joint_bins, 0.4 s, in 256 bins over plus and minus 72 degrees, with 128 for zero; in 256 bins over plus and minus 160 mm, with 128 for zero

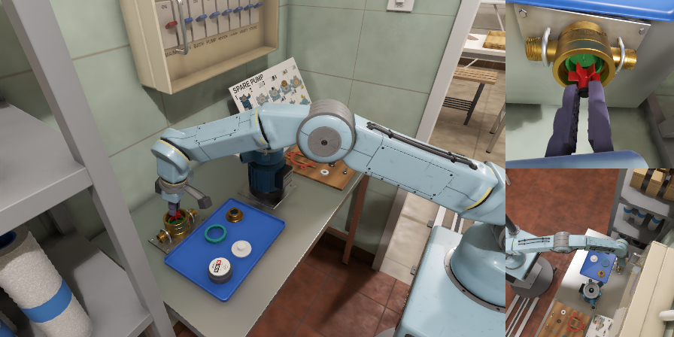R joints -21 65 6 46 -25 67 -15, 742 289 86, 20 8 -98, -39 92 0, 10. Torso joints 501. Camera 225 606 625, 50 -64 -59, -80 -60 -3

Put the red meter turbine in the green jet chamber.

128 129 128 129 129 126 129 1 128
